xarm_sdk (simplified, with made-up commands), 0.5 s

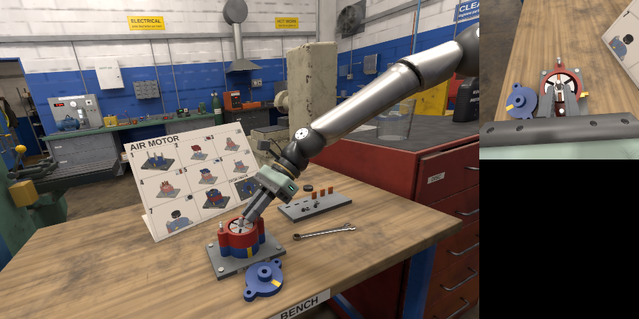R 562 -350 99, 75 18 -64, 24 -97 0, 14. Base. Camera 623 102 377, -11 -95 -29, -98 15 -11
arm.set_servo_cartesian([561.6, -350.2, 99.1, 179.9, -50.2, 13.7])
arm.set_gripper_position(106)
base.move(0.0, 0.0, 0.0)

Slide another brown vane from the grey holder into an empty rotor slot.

arm.set_servo_cartesian([518.2, -372.0, 123.7, 179.9, -50.2, 13.7])
